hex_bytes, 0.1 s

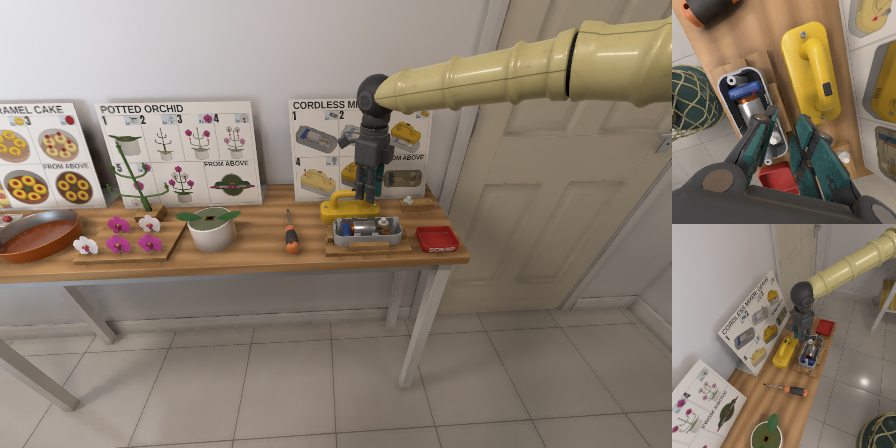R 84 391 645, -1 100 1, 53 0 85, 26. Camera 515, 0 61 79, 100 0 0

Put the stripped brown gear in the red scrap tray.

6FA7CD8107FA8029F7C39
